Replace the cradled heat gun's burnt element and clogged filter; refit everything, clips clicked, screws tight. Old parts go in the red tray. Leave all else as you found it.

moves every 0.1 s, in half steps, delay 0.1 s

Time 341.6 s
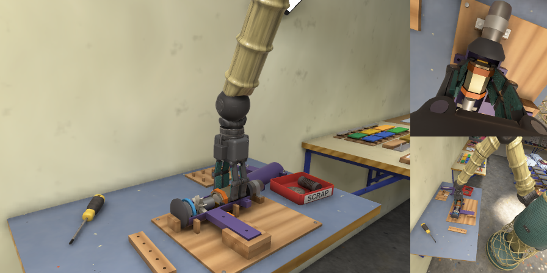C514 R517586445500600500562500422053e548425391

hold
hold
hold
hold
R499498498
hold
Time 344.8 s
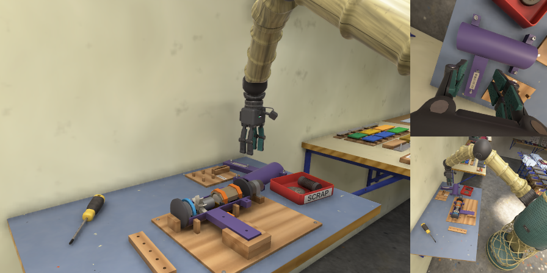C514 R542583520500600500433500426056e542458420

R499518496
hold
R501498497
R501498497
hold
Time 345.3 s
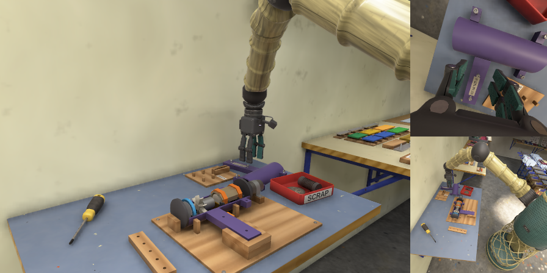C514 R542587520500600499433500426056e542460421

hold
hold
hold
R499498496
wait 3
R497508499
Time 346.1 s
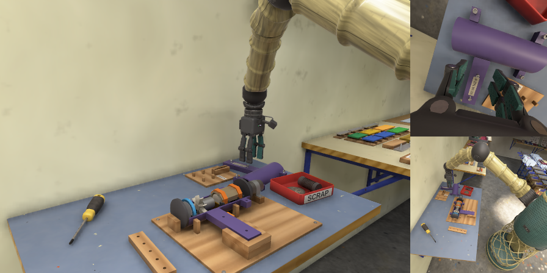C514 R542587520500600499433500426056e542460421

R495520498503500501500
R497536497
R499544498
R500536500
R498520501
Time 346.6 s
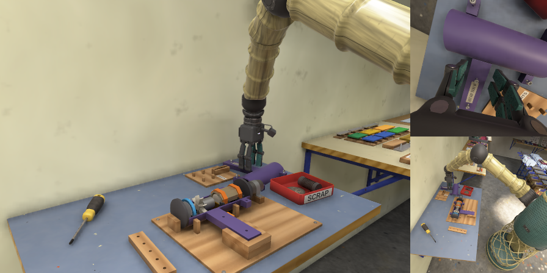C514 R541596520500600500433500426056e541465423

R499510498
R501506497
R501504497
hold
R499500498500500500479
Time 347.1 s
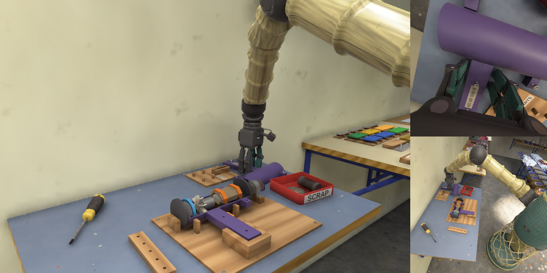C514 R541598520500600500433500426056e541466424

hold
hold
hold
hold
R500498500500500500493
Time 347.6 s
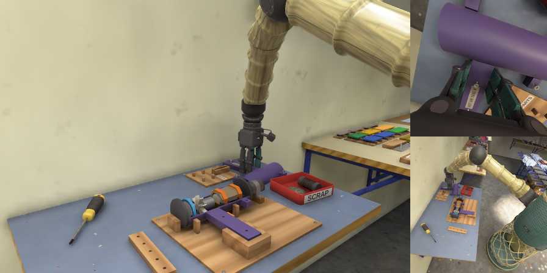C514 R541598520500600500433500426040e541466424

R500498500500500500504
hold
R501498497
hold
hold
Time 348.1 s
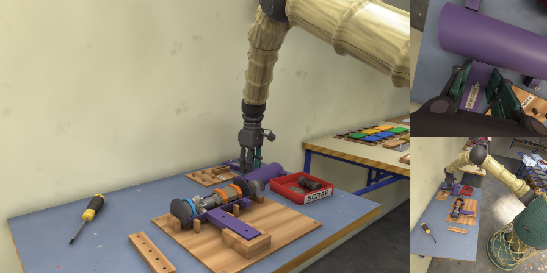C514 R541598520500600500433500426040e541466424

hold
hold
R499496498
R499492498
R499484498
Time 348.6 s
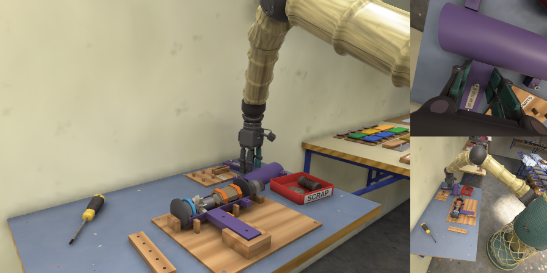C514 R541598520500600500433500426040e541466424

R499476498
R499468498
R499458498
R499436498
R501416496500498500500
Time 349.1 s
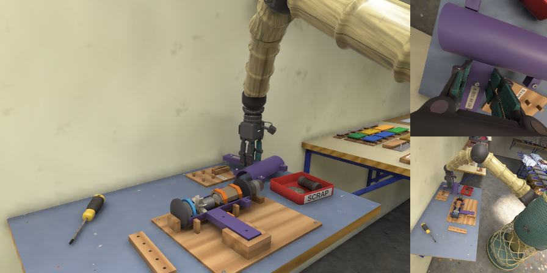C514 R541588520500600500433500426040e541460421

R496412484500490500500
R491422469499478498500
R484444448499458498500e517436460
R477466430499440498500
R473482412499428498500
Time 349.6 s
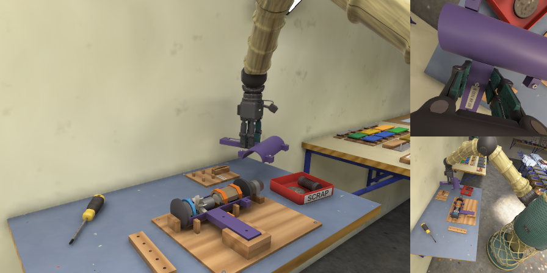C514 R538571509500600501458501409040e545443410

R469492401499420498500
R465498398498416501500
R465498398498414501500
R468500399497414499500e545450471
R467500397499414498500e544456474
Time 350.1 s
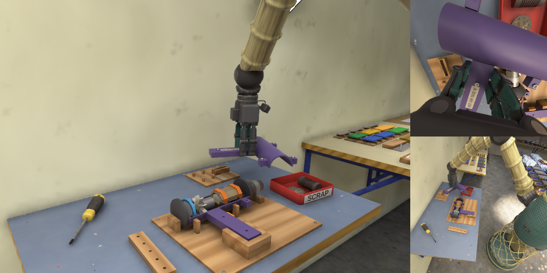C514 R530570483500600501534501406040e555428400

R465498398499416498500e542460474
R465498398497416499500e541466477
R465498398497416499500
R466498400500416500500
R468498399500416500500
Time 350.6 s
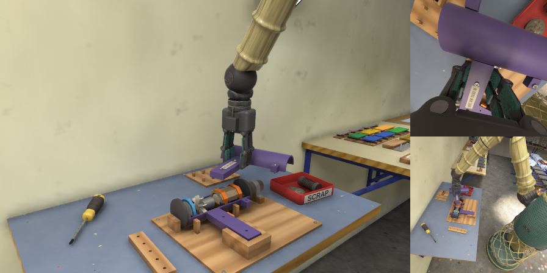C514 R521570455500600501591501459040e564418393

R467498397497416499500
R465500398497414499500
R466500400499414498500e526488495
R468502399500418500500
R471508406498424501500
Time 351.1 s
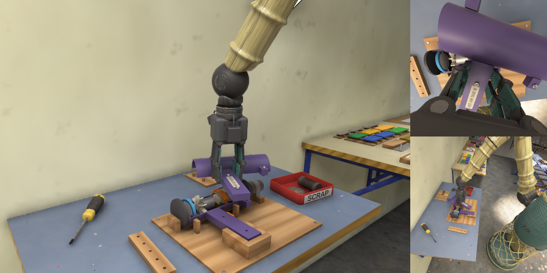C514 R512570428500600501593500536040e570414389

R478530433498444501500
R486552462500468500500
R493552486500488500500
R499536496
R502520499
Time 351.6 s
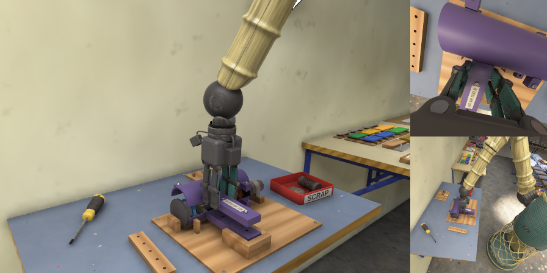C514 R509581418500600500579500561040e564418392

R502510499500500500500
R500504500
hold
hold
hold
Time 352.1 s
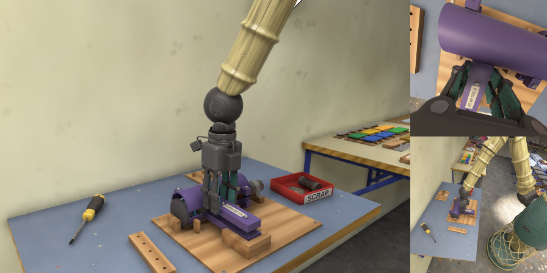C514 R509582418500600500579500561040e563419393

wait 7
R500500500
hold
hold
R500500500
R503504501
R504508501
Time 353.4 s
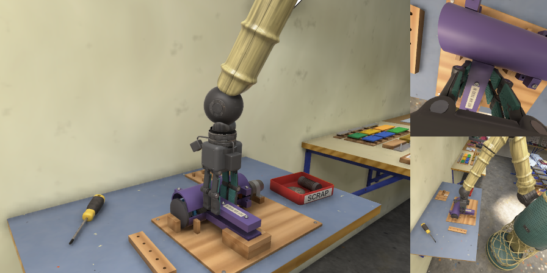C514 R509582418500600500579500561040e563420393

R503510501
R502508499
R499506498
R499508498
R500508500
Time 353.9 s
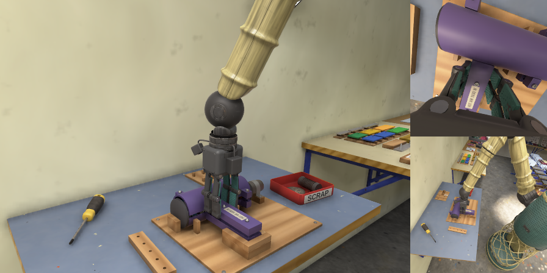C514 R510585419500600500579500561040e560421394

R500508500
R499508498
R500498500500500500500
R500496500503500501500
hold
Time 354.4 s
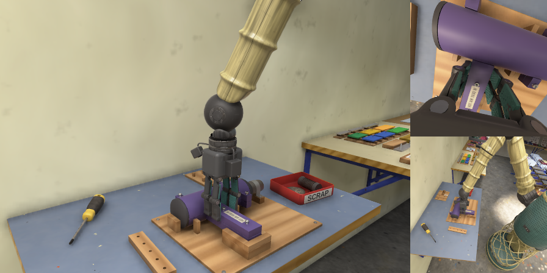C514 R510586419500600499579500561040e561422395

hold
hold
hold
R499500498
R499502498
R500502500503500501500
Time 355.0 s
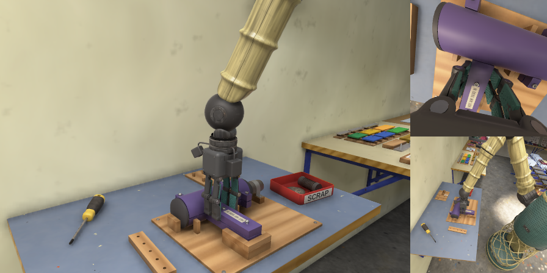C514 R510586419500600500579500561040e560422395

hold
hold
hold
R500504500
hold
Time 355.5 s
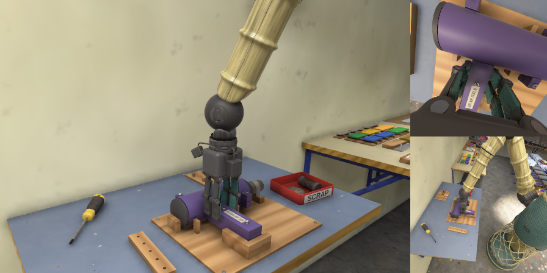C514 R510586419500600499579500561040e560422395

R500504500
hold
hold
R500500500500500500500
hold
hold
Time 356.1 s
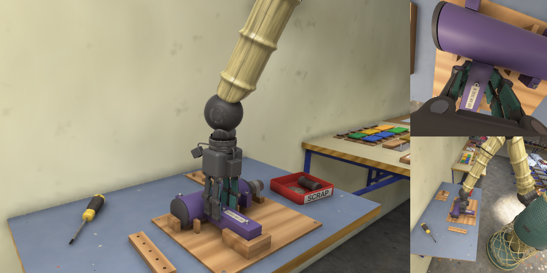C514 R510586419501600499579500561040e561422396

hold
R499500498500500500516
hold
hold
hold
hold
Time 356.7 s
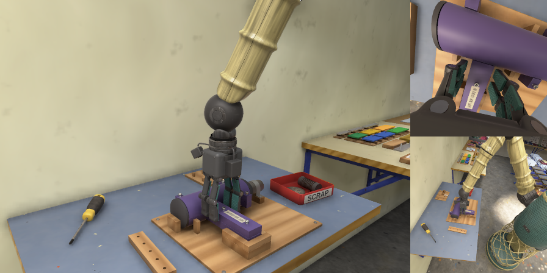C514 R510587419501600499579500561056e561422396

hold
R500484500503500501500
R498468501
R489448500503492501500
R476440504502478499495
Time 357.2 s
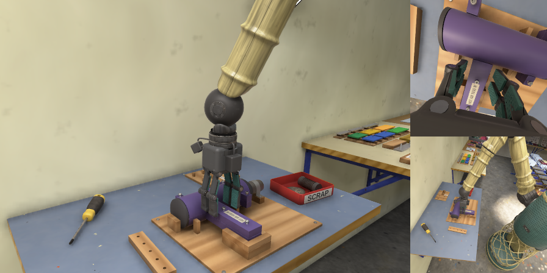C514 R509580419500600500578500563056e564419393

R446456515502454499500
R417480523499430498500
R398496528499418498500
R394500530502414499500e488562574
R398498528502412499500e484566574
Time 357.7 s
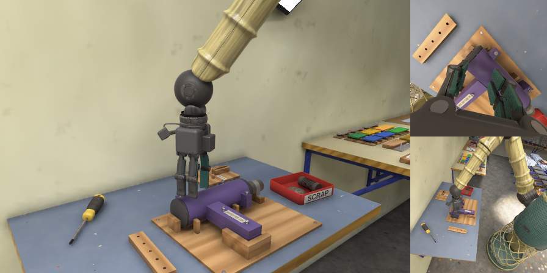C514 R487574425501600501526499597051e565427405

R397498526500412500500e478570568
R395500527500412500500e470572560
R394502530503414501497e466574553
R396498529503414501500
R395498527501412502500
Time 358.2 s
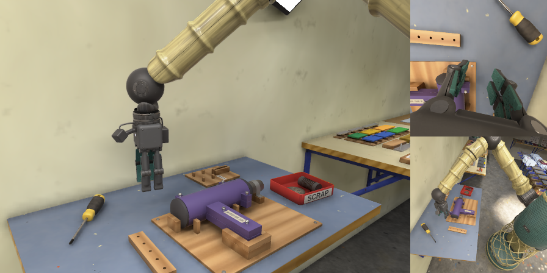C514 R459574433501600501448499585048e557446420

R395498527500412500500
R395500527502412499500
R395500527503412501500
R399504526503416501500
R420520520501434502500e444572503
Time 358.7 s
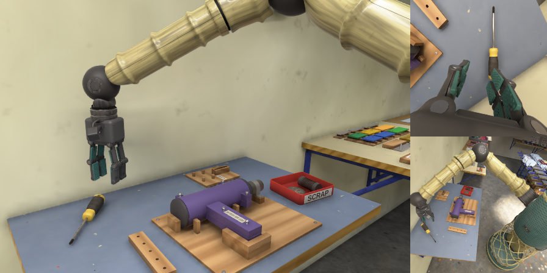C514 R432573440500600502402500521048e540466424

R445540511501454502500e455564504
R472546506501476502500
R489540500
R499522496
hold
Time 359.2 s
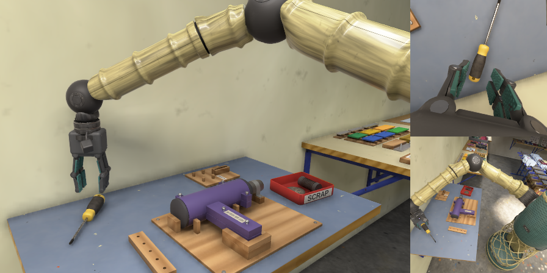C514 R424583442500600501400500499048e533477424

hold
R500512500
R501526502
R501538504
R499544504497502499500
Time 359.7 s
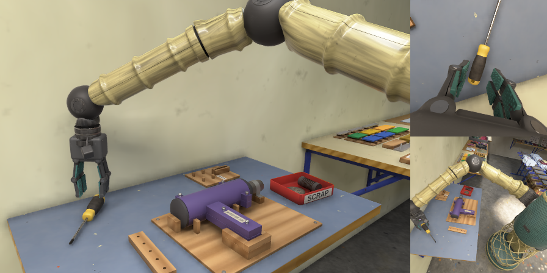C514 R424588443499600501400499499048e532479425

R499542503
R500538500
R502532499
R502526499
R500514500
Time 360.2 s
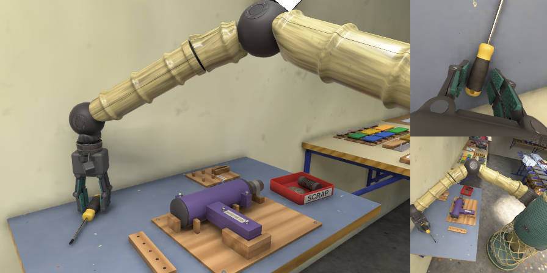C514 R424598443500600500400500500048e530485425

hold
hold
R501498497500500500480
hold
hold
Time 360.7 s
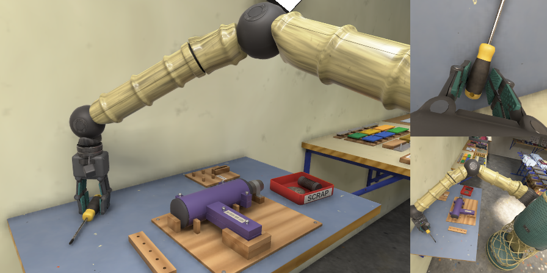C514 R424598443500600500400500500033e530485425

hold
hold
R498500501500500500493
R498500501500500500504
hold
hold
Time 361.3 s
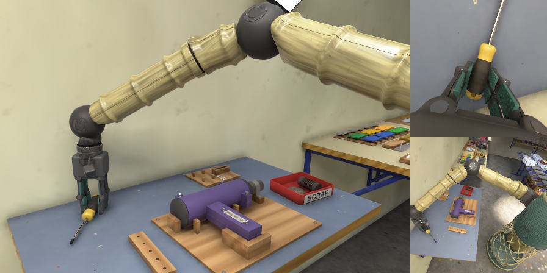C514 R424598443500600500400500500033e529485425

R499500498
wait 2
R504486494500500500506
R509470488e516478503
R512444481504502501500e521458499
R515428476510508499500e521438486
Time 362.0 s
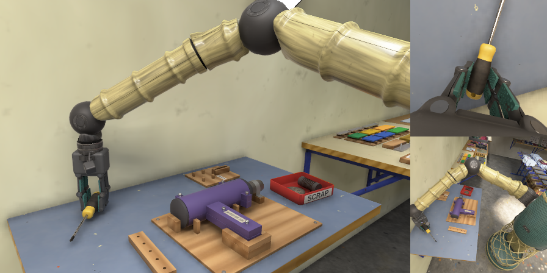C514 R426593441500600501400500501033e532480425

R511424471526518497500
R504430471542528493500
R499436475555534489500e440416392
R498442477560534485500e424438376
R500450481562530482500e411460364
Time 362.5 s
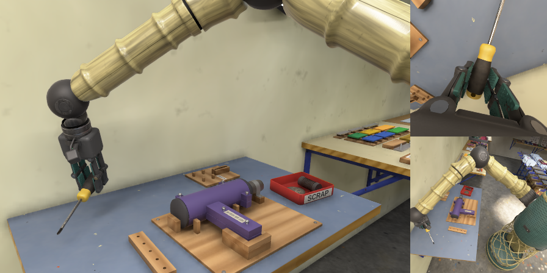C514 R427575435511592538403501525033e523458404

R498454484563528480500e405484360
R498454484565526474500e403510361
R498454484566524470500e402534363
R498454482567522467500e407558372
R499454479568520465500e415576386
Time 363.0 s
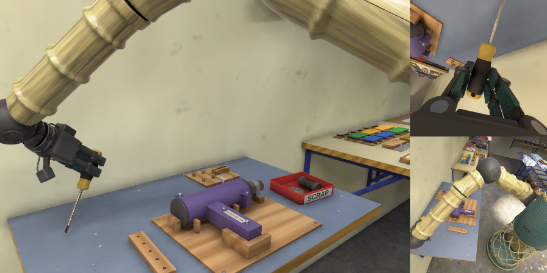C514 R428563432541551576412501547033e499462369

R500466481566516464500
R498478484560512466500
R498494488549508470500
R497506492535504479500
R499508496519500487500
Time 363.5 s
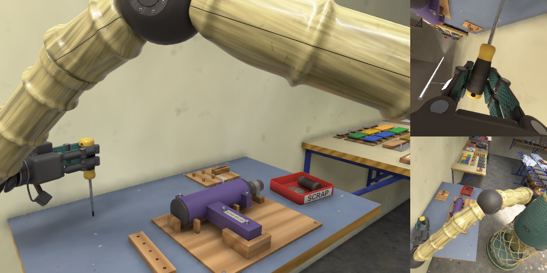C514 R427558429555499583417499555033e485483351

hold
R501498497502500499500
hold
R500500500
R500504500
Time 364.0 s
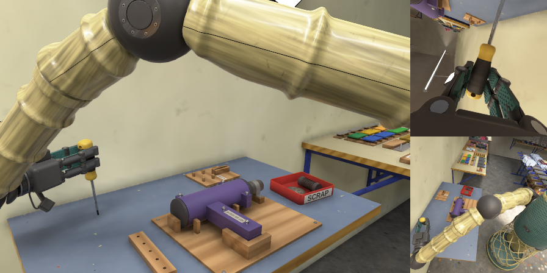C514 R427559429555495583417500555033e484486350

R500506500
R500508500
R500510500
R500510500
R500510500
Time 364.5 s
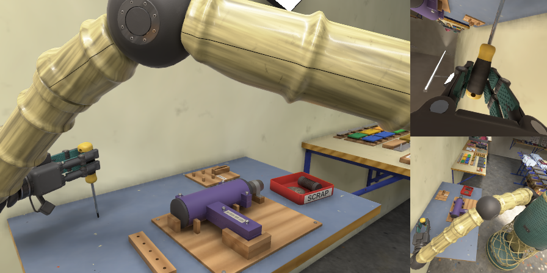C514 R427561429555495583417500555033e483488350

R502510499e498508507
R502498499e500498500
hold
hold
hold
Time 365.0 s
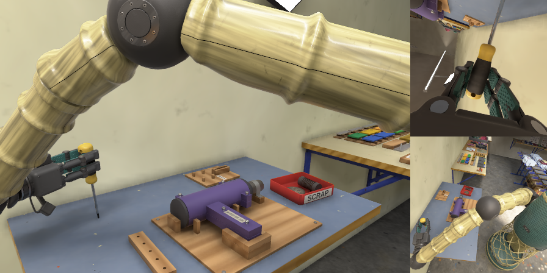C514 R427561429555495583417500555033e483487350

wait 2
R499502496
R495504493
R491504486
R486506479
R484506472493500505500
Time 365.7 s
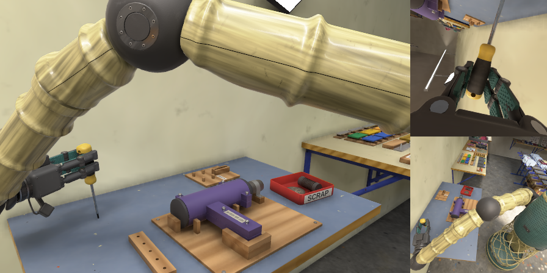C514 R426562427555494583417499555033e483489348

R483508470487500507500
R484508474479500512500
R487508481474500516500
R492506488471500519500
R494506494469500522500
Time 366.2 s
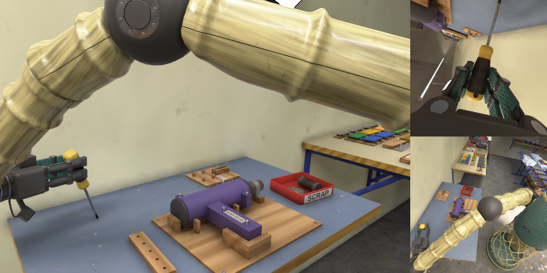C514 R422563421555512583417501555032e485483350

R497504497468500524500e528444541
R501502502468500522500
R502502506468500522500
R502502506468500522500
R504502505469500520500
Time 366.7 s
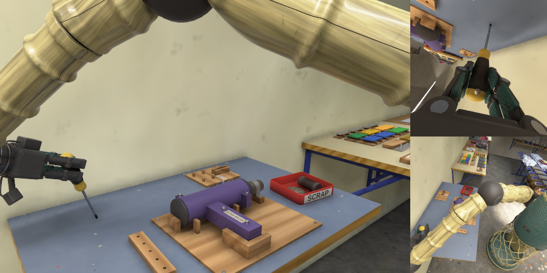C514 R421563420549546574417500555032e493469361

R504502505469500520500
R504502505468500522500e546458562
R502502506468500522500
R502502506468498522500
R502502506468498522500
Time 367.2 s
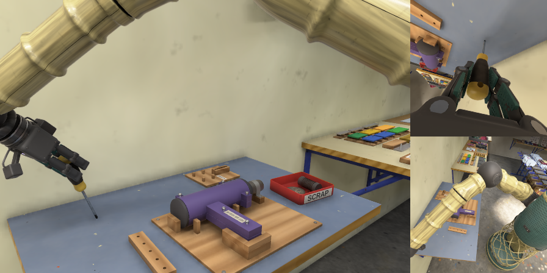C514 R422562420538573557417500555032e504458375

R502502506469500522500
R502502506468500522500
R502504506468500522500e556492580
R502504506469500522500
R502502506481500513500
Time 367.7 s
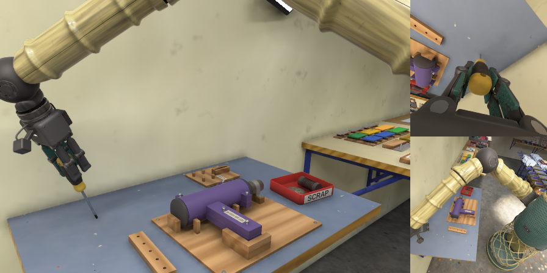C514 R422562421522592533417500555032e518454393

hold
hold
R499502498500500500490
hold
hold
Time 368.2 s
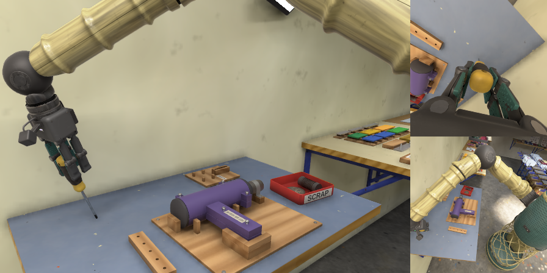C514 R422562421518594528417500555032e519454395

hold
hold
hold
hold
R501494502e501494504
R500480500e501480504
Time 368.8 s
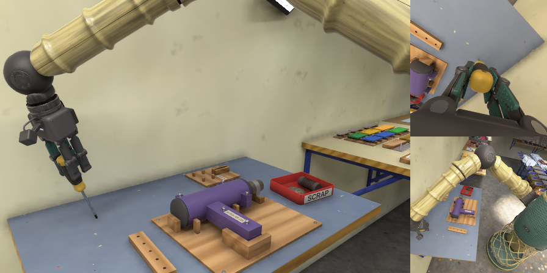C514 R422562421518594528417500555032e519454396

R500464500e503464501
R501450497e502454499
R501442497e503448497
R499444498e503450497
R500454500e502456499
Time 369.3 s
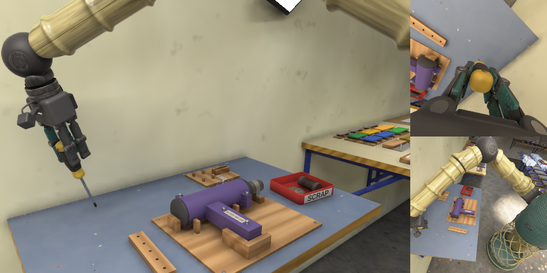C514 R422551421518594528417500555032e520442396

R500460500e500458500
R500458500e500456500
R499454498e500454500
R501452497e502454499
R501456497e502456499
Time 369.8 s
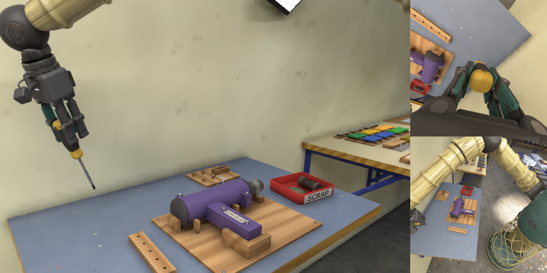C514 R422539421518594528417500555032e520430396

R500466500e498462501
R500480500e496472501
hold
hold
R500498500
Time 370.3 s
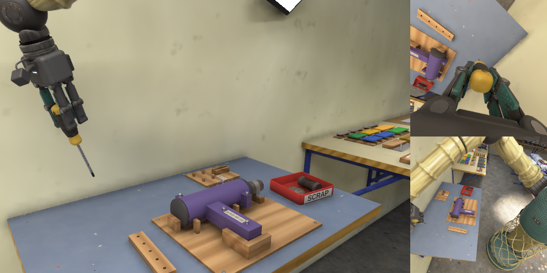C514 R423534421518594528417500555032e519425396

hold
R499496498
R502496499498496501500
R506496500497488503500
R514496503495484504500
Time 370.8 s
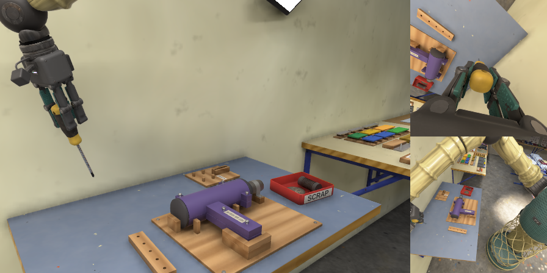C514 R423533422517595527415500553032e521424397

R524492508491482505500
R535492515487478507500
R548492521483470506500
R560494525480464505500
R567494527480464505500
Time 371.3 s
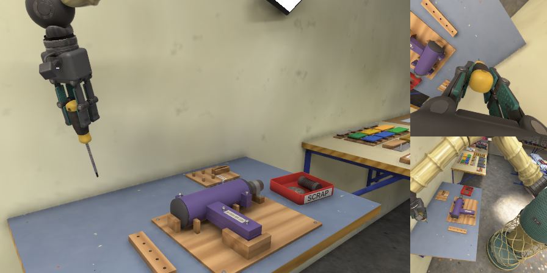C514 R432532425506598519406500533032e538420411

R570494528480460505500e602516582
R572496529479454501500
R574498529480450499500
R573500525484450497500
R571500519489448498500
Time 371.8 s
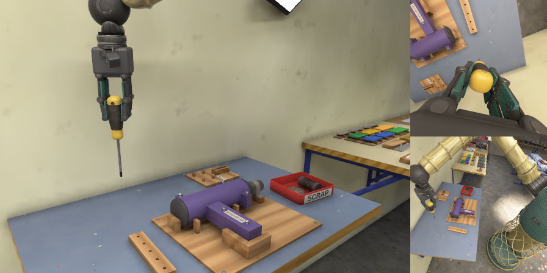C514 R451531433500600502400500492032e564426430

R571498513490448497500
R568498505495448498500e571526538
R566500502499448498500
R563500499499450498500
R558498496499454498500
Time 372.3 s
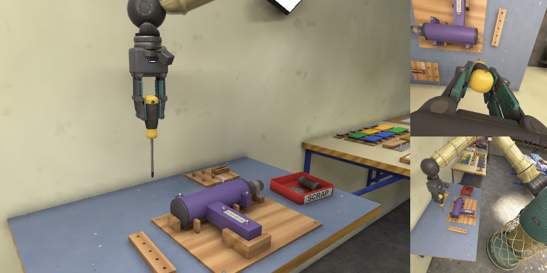C514 R469531436501600497416499446032e583432440

R550498497501456497500
R542498498502456499500
R533500497500460500500e535520515
R522498496499468498500e526518512
R513498495499474498500
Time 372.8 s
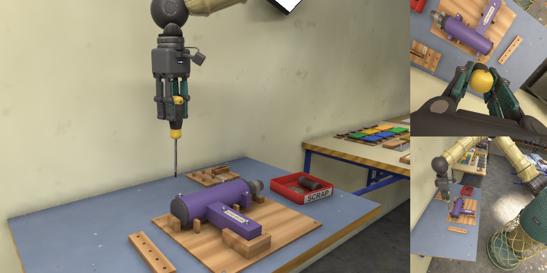C514 R481531436502600498443500418032e594436444

R503498497500478500500
R499500496500482500500
R499504498
R499506498
R499508498
